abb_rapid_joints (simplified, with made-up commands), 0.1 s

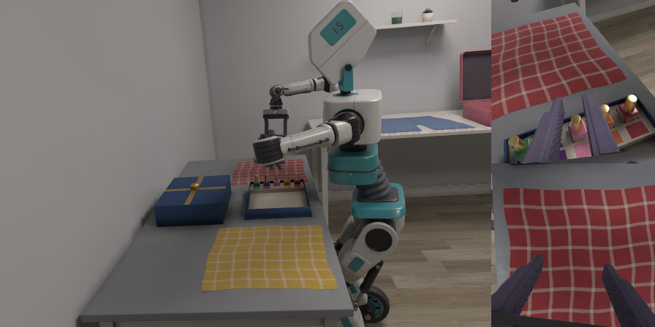R joints 125 63 -123 101 -62 78 -62, 446 -294 168, 0 27 -96, 100 5 1, 82. L joints 87 48 -102 121 -75 29 -30, 379 -23 117, 3 -80 -60, -100 -3 0, 26. Torso joints 316. Base. Camera -50 1553 648, 33 -90 -29, -94 -32 -8
T_ROB_R: MoveAbsJ [124.7,63.0,-122.5,100.6,-61.9,78.3,-62.0], v10, fine, tool0;
T_ROB_R: g_MoveTo 82.1;
T_ROB_L: MoveAbsJ [86.6,48.2,-101.7,120.8,-75.4,28.9,-30.1], v10, fine, tool0;
T_ROB_L: g_MoveTo 26.4;
Set_torso [315.6];
Set_base [0.0,0.0,0.0];

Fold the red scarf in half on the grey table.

T_ROB_R: MoveAbsJ [122.8,59.9,-123.2,92.7,-68.0,82.2,-69.9], v400, fine, tool0;
T_ROB_R: g_MoveTo 42.1;
T_ROB_L: MoveAbsJ [91.1,47.4,-98.0,121.1,-71.8,33.1,-26.8], v300, fine, tool0;
Set_base [-0.1,0.0,0.0];
